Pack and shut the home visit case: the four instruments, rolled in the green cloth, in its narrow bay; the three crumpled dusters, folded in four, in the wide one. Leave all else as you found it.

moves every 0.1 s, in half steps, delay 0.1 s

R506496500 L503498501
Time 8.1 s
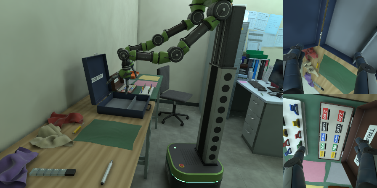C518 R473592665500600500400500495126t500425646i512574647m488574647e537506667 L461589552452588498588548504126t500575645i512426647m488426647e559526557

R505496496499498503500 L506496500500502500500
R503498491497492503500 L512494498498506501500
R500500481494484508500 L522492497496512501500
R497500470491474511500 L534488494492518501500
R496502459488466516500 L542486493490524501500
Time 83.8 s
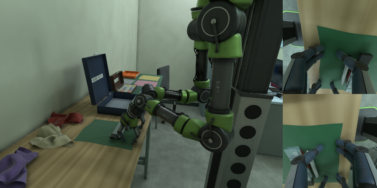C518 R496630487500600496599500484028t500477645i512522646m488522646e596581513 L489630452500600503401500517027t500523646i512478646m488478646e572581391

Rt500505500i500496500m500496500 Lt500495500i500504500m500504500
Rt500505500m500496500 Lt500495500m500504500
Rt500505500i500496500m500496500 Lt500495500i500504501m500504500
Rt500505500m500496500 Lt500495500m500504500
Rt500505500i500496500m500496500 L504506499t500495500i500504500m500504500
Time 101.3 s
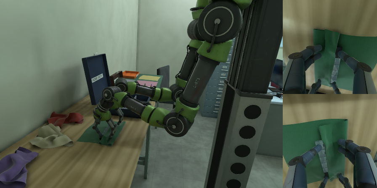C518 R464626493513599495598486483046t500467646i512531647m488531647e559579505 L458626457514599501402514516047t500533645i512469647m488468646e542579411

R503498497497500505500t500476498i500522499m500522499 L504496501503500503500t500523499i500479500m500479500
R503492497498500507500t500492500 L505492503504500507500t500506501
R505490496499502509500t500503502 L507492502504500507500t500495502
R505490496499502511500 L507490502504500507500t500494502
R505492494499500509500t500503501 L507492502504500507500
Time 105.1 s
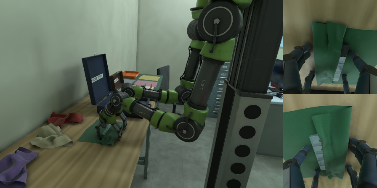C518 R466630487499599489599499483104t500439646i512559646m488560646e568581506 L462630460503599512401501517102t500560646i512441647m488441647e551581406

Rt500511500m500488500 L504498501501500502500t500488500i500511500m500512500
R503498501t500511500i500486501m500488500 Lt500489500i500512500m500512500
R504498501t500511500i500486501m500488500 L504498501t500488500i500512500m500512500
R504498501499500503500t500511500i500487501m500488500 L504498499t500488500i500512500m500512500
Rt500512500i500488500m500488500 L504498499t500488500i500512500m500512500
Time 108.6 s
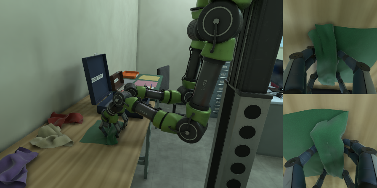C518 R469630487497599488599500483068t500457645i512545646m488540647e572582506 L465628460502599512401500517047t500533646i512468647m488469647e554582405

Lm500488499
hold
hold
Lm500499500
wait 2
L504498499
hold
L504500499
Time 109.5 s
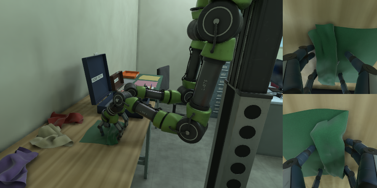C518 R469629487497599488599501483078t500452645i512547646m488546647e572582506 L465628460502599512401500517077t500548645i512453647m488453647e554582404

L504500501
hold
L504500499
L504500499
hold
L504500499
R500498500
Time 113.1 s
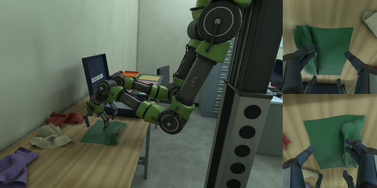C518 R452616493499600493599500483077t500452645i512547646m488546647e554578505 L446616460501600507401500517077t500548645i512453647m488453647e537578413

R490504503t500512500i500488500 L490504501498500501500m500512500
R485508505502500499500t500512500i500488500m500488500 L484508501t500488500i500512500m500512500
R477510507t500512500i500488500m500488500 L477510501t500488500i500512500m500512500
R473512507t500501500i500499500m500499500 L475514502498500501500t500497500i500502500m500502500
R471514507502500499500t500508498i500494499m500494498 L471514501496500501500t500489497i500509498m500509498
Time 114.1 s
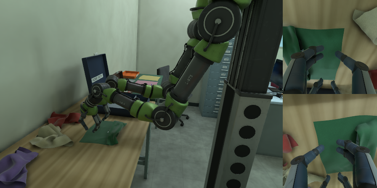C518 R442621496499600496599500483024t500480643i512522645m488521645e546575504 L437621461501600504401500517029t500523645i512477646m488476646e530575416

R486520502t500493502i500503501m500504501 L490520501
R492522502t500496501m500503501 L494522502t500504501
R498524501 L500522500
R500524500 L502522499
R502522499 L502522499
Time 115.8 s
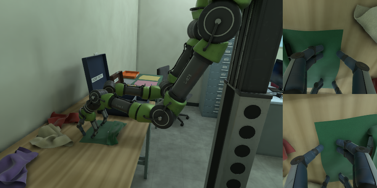C518 R439630496499600496599500483032t500475645i512524646m488524647e543574504 L434629461500600503401500517032t500526645i512476647m488476646e528574417

R502506499 L502508499
R502506499 L502508499
Ri500501501
hold
Rt500499500 L500508500
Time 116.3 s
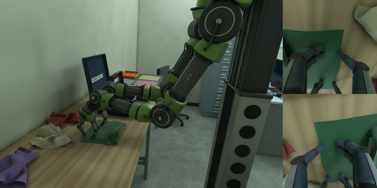C518 R439630496499600496599500483032t500475645i512524646m488524647e543574504 L434630461500600503401500517032t500526645i512475646m488476646e528574417

hold
L502508499
Rt500499501
hold
Ri500502502
Rt500504500i500496501m500495500 Lt500496500i500504500m500505500
Rt500505500 L502506499
R503504501i500495500 Lt500496500
Rt500505500i500495500m500495500 Lt500496500i500504500m500505500
Rt500505500i500495500m500495500 L502504499t500496500m500505500
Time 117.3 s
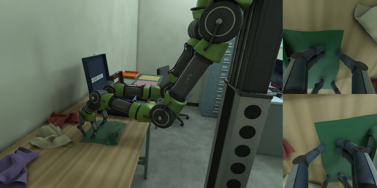C518 R439630496500600497599500483025t500479645i512523647m488520647e543574504 L434630461500600503401500517026t500522645i512478646m488479646e528574417

Rt500505500i500495500m500495500 Lt500496500i500503500
Rt500505500i500495500m500495500 Lt500496501i500503501m500505500
Rt500505500i500495500m500495500 L504506499t500496501i500503501m500505500
Rt500505500i500495500m500495500 Lt500496500i500503501m500505500
Rt500505500i500495500m500495500 L504506499t500495500i500504500m500505500
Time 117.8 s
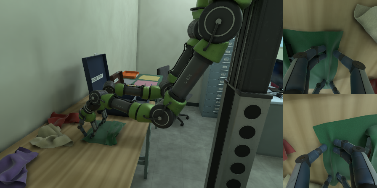C518 R439630496499600496599500483013t500485646i512517646m488514647e543574504 L434630461500600503401499517016t500517646i512482646m488485647e528574417

Rt500505500i500495500m500495500 Lt500495500i500505500m500505500
Rt500505500i500495500m500495500 Lt500495500m500505500
Rt500505500i500495500m500495500 Lt500495500i500504500m500505500
Rt500505500i500495500m500495500 Lt500495500i500504500m500505500
Rt500506500i500495500m500494500 Lt500496500i500504500m500505500
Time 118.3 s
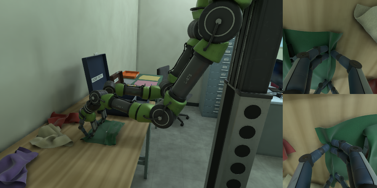C518 R439630496499600496599500483001t500491646i512511647m488507647e543574504 L434630462500600503401499517003t500510645i512487646m488492647e528574417

Rt500506500i500495500m500494500 Lt500496501i500504501m500505500
Ri500494500 Lt500496501i500504501m500506500
Rt500505499i500494500 Lt500497500i500505500
Rt500504498i500494499 L504506499t500500499i500506500m500503499
Rt500507497i500497498m500493497 Li500507499
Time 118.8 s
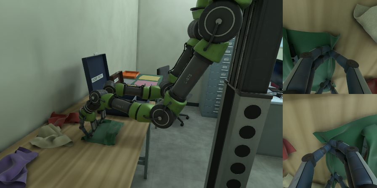C518 R439630496499600496599501483000t500494647i512506647m488505649e543574504 L434630462500600503401499517000t500506647i512492647m488494648e528574417

Rt500515493i500491495m500487494 Li500507499
Rt500522488i500486492m500482490 Lt500494498i500503499m500505498
Rt500525486i500484492m500479489 Lt500486494i500508496m500511495
R504504501 Lt500479489i500513492m500517491
R504504501 Lt500477487i500516491m500519490
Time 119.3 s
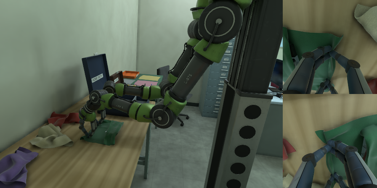C518 R439630496499600496599500483000t500496646i512502645m488504648e543574504 L434630462500600503401500517000t500508646i512495647m488496648e528574417

Rm500480489
R504506501t500521487
hold
hold
R504504501 L503506497
hold
hold
R503506501
hold
hold
hold
R504504501
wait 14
R504502501 L503504497
R506498500 L503500497
R509490501 L505492496
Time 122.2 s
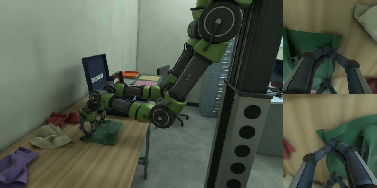C518 R439630496499600496599500483000t500499645i512502646m488503648e543574504 L434630462500600503401499517000t500507645i512495646m488496647e528574417

R513482500 L507482496500498500500
R516472499501500504500 L511472496501498502500
R518464498502500506500 L514464498501498504500
R520462498502500508500 L518460498502500508500
R520462498503500510500 L520460498503500510500
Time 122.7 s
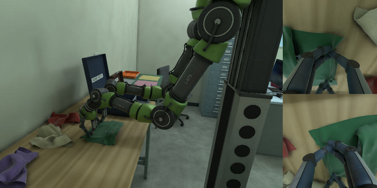C518 R441626496498600497599501483000t500499645i512502646m488502647e546575504 L435627461500600503401499516000t500507645i512495646m488497647e530575416

R524464497503500510500 L523464495502500512500
R525466494502500512500t500496501i500502501m500502500 L523466495502500512500
R528468495502500514500 L527470493502500514500
R530470495503500516500 L530470495503500516500
R534474495503500516500m500501499 L534474495503500516500
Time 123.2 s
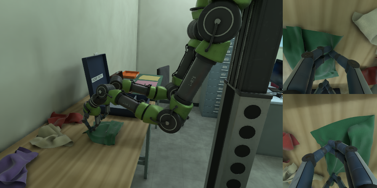C518 R445619496491600498598509483000t500496646i512503646m488503647e553578504 L439619460492600505402491516000t500506645i512495646m488497647e536577413

R536476493503500516500m500500499 L536474495504500518500
R537478492504500518500 L538478494502500518500
R537482492504500518500t500500499 L540482494502500518500
R542486493504500518500t500501499 L540486494501500516500
R542490493502500518500i500499500m500499500 L542490493503500516500
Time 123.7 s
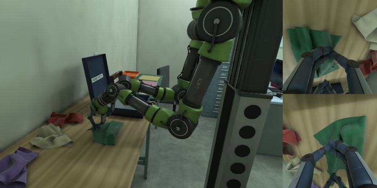C518 R452614495479598501596521484000t500495646i512504646m488504647e564580505 L446615459479598507404479516000t500506645i512495646m488497647e547580408

R544494492502500518500t500502499m500498499 L542494493504500518500
R542496493502500518500 L542496493504500518500
R544500492504500518500t500501500 L542500493504500518500
R542504493504500518500 L542504493504500518500
R542508493504500518500m500499500 L542510493504500518500
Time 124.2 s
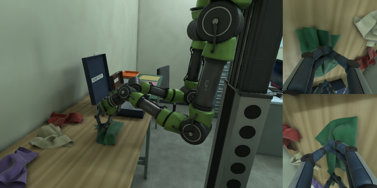C518 R460613493467594502593533484000t500495645i512503646m488503646e578582507 L454613458468594509407467515000t500506645i512495646m488497647e558582402

R542512493504500518500 L542512493504500518500
R540514494504500518500 L542516493502500518500
R540518494504500518500i500501500m500499500 L540518494502502518500
R537520492502500518500 L538520494502502520500
R536522493502500520500 L536522495504502520500
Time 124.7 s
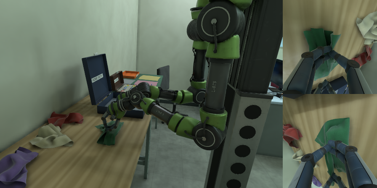C518 R467615492455589505588545485000t500495645i512503646m488504647e590582511 L461616457456589511412455515000t500506645i512495646m488497647e568582394

R534524494504500518500 L534522494504500518500
R528522495503500516500 L530522495503500516500
R522518497502500512500 L522516497502500512500
R516512497501500510500 L516512497503500510500
hold
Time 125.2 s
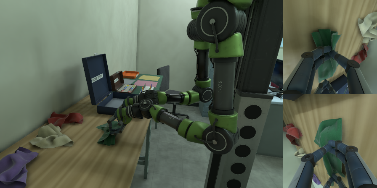C518 R474620491445583506582556486000t500496645i512504646m488504647e600580515 L468620456446583513418444514000t500506645i512495646m488497647e575580387

R506502498
hold
hold
hold
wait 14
R499496503499500496500
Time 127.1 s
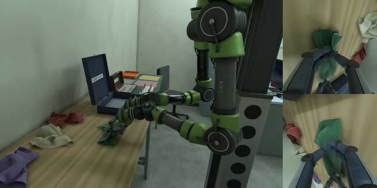C518 R474620491443582507581557486000t500496645i512504646m488504647e601580515 L468621455444582513419443513000t500506645i512495646m488497647e576580386

R495490504499502492500t500496501i500504501m500504500
R487482506498502486500t500486501i500514501m500514500
R482476508497504478500t500479500i500522500m500517499
R472472511495506472500t500479500i500521500m500521500
R464474513494508468500t500486499m500515500
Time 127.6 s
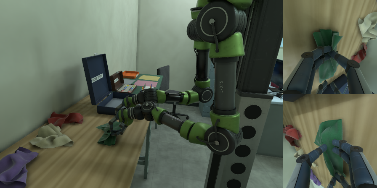C518 R472618492452588506586548483025t500478646i512521647m488519646e595581513 L468621455444582513419443513000t500506645i512495646m488497647e576580386

R457478511492510469500i500507500
R453486511492510469500
R449492510493510471500
R447496511493512471500
R445496513493512471500
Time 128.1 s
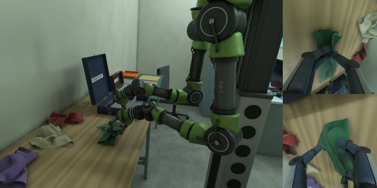C518 R463615494470595504592530476040t500471645i512528647m488528647e581582508 L468621455444582513419443513000t500506645i512495646m488497647e576580386

R447496511491512471500
R447500511492514473500
R448502508492514473500
R452506509493516477500
R459508504491516480500
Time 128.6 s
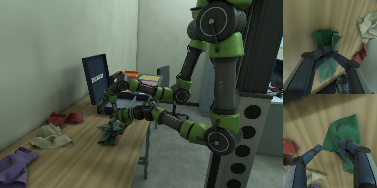C518 R453616496490599500593510466040t500471645i512528647m488528647e560580504 L468621455444582513419443513000t500506645i512495646m488497647e576580386

R470508503493514485500
R480506502496510489500
R490504501498506494500
hold
hold
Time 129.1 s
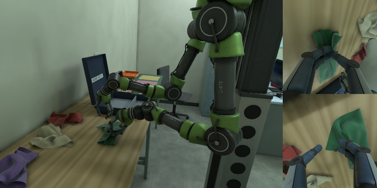C518 R447617497499600497591500458040t500471645i512528647m488528647e549576503 L468621455444582513419443513000t500506645i512495646m488497647e576580386

hold
R501500497500504500500i500499500m500499500
R502502493500508500500t500501500
R501506485502516499500
R499510477502524499500
R497512470504532499500
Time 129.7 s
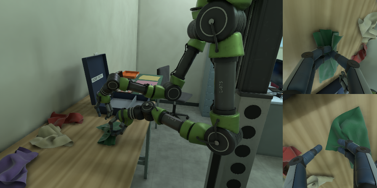C518 R447618496499600497589499455039t500471645i512527647m488527647e548576503 L468621455444582513419443513000t500506645i512495646m488497647e576580386

R497516465504538499500
R498518467504536499500
R499520471504532499500
R500522479502522499500
R502524487502514499500
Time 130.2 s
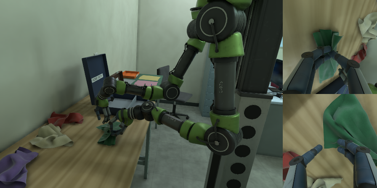C518 R446621490500600500576500435038t500472645i512527647m488527647e544574499 L468621455444582513419443513000t500506645i512495646m488497647e576580386

R500526494
R501526497
R502524499
R503520501
R503516501
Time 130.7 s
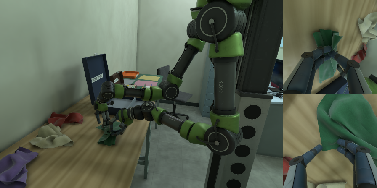C518 R446627488500600500572500431038t500472645i512527647m488527647e543573498 L468621455444582513419443513000t500506645i512495646m488497647e576580386

R503512501
hold
hold
hold
hold
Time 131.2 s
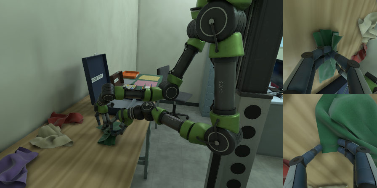C518 R446629488500600500572500431038t500472645i512527647m488527647e543573498 L468621455444582513419443513000t500506645i512495646m488497647e576580386

R502498499
hold
R502500499
R502504499
R502506499
R503508501
R503508501
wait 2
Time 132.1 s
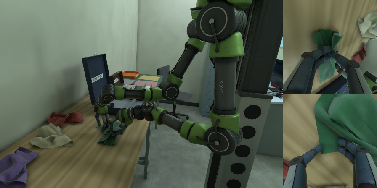C518 R446630488500600500572500431038t500472645i512527647m488527646e543573498 L468621455444582513419443513000t500506645i512495646m488497647e576580386

L501500502
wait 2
R503506501t500505500i500495500m500495500
hold
R503504501
Rt500505500i500495500m500496500
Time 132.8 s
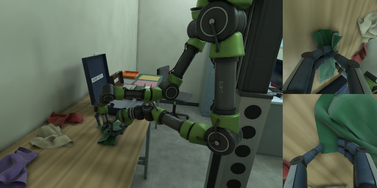C518 R446630488500600500572500431033t500475645i512525646m488525646e542573498 L468621456444582513419443513000t500506645i512495646m488497647e576580386

Rt500505500i500495500m500496500
Rm500496500
Rt500505500i500496500m500496500
Rt500505500i500496500m500496500
Rt500505500i500496500
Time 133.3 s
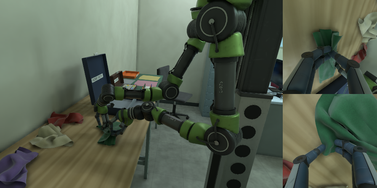C518 R446630488500600500572500431022t500481645i512520646m488520646e543573498 L468621456444582513419443513000t500506645i512495646m488497647e576580386

Rt500505500i500495500m500496500
Rt500505500
Rt500505500i500495500m500496500
R503506501t500505500i500495500m500496500
Rt500505500i500495500m500496500
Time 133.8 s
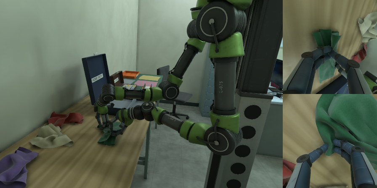C518 R446630488500600500572500431012t500488645i512516647m488517646e543573498 L468621456444582513419443513000t500506645i512495646m488497647e576580386

R503504503t500505500i500495500m500495500
Rt500505500i500495500
Rt500505500i500494500m500495500
Rt500505500i500494500m500495500
Rt500504500i500499500m500495500
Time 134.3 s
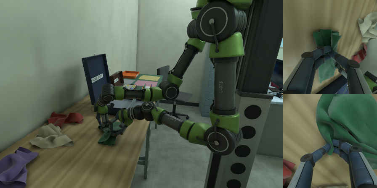C518 R446630488500600500572500431001t500495646i512512647m488513647e543573498 L468621456444582513419443513000t500506645i512495646m488497647e576580386

Rm500495500
Ri500500499m500494500
Ri500498499m500498499
R503504503t500512494i500489496m500490496
Rt500523486i500480492m500482491
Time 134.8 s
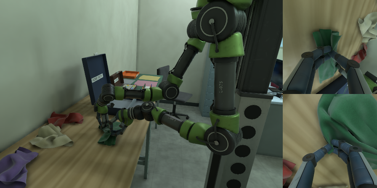C518 R446630488500600500572500431000t500497646i512512647m488510647e543573498 L468621456444582513419443513000t500506645i512495646m488497647e576580386

R503504501t500530478i500475487m500475487
Rt500529479
hold
R503504501
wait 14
R503502503
R504498505
R506490506
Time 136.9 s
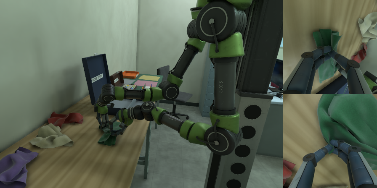C518 R446630488500600500572500431000t500499645i512509646m488509646e543573498 L468621456444582513419443513000t500506645i512495646m488497647e576580386

R509480508
R509468510 L502498499
R512462511
R516462512499500503500
R519464513497500505500
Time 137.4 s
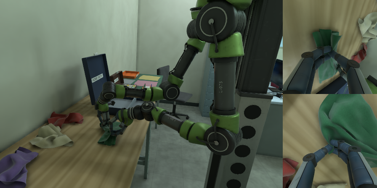C518 R448626489500600500572500431000t500499645i512509646m488509646e544574498 L468621456444582513419443513000t500506645i512495646m488497647e576580386

R523466512499500509500
R525466513499500511500 L503498501
R528466514500500513500 L503496501
R528466514499500515500
R530470514499498515500
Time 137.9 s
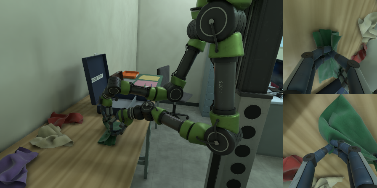C518 R452619492494600499572504431000t500499645i512509646m488509646e551577500 L468621456444582513419443513000t500506645i512495646m488497647e576580386

R533474511499498517500
R536480507501496516500
R541484504502496518500
R543488503502496520500
R547490502503494522500
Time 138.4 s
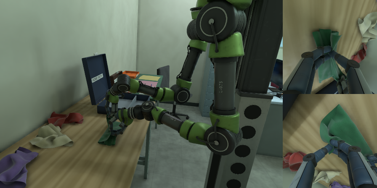C518 R458614494483598499572512432000t500499645i512509646m488509646e562580503 L468620456444582513419443513000t500506645i512495646m488497647e576580386

R546494500503494522500 L504500499
R546498498505492522500
R543504497503494522500 L504502499
R543510497502492520500 L504502501
R543514497502492520500
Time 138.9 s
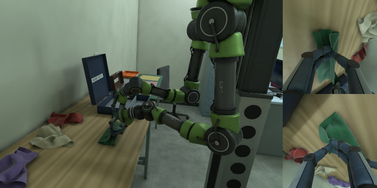C518 R466613494468595500573525436000t500499645i512509646m488509646e578582507 L468621456444582514419443513000t500506645i512495646m488497647e576580386

R543518497502492520500 L506502500
R541520496502492520500 L506502498
R538522494502494518500 L506504498
R536526495501494516500 L506504498
R532528496502496514500 L506506498
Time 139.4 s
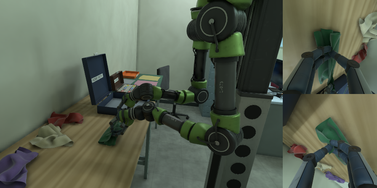C518 R474617493455589500572535440000t500499645i512509646m488509646e592581512 L469621455444582513419443513000t500506645i512495646m488497647e576580386

R530528497502496512500 L506506500
R526524496504498511500 L506506500
R520520498502498508500
R514512498502498506500 L504502499
R508508499
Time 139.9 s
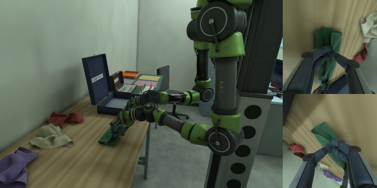C518 R479622492448585500570543442000t500499645i512509646m488509646e600580516 L470623455444582513419443513000t500506645i512495646m488497647e576580385

hold
hold
hold
hold
hold
